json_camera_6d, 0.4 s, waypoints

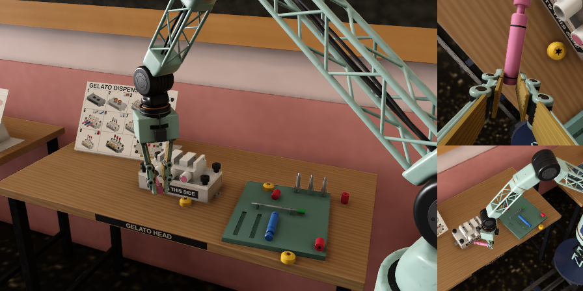R -185 124 1327, -1 92 39, 93 -13 33, 22. Base. Camera 765, 2 -92 -40
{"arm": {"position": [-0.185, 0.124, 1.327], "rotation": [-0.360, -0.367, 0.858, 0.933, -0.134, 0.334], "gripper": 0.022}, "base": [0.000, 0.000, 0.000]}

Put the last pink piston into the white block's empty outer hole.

{"arm": {"position": [-0.258, 0.115, 1.324], "rotation": [0.193, -0.387, 0.902, 0.981, 0.094, -0.169], "gripper": 0.014}, "base": [0.000, 0.000, 0.000]}
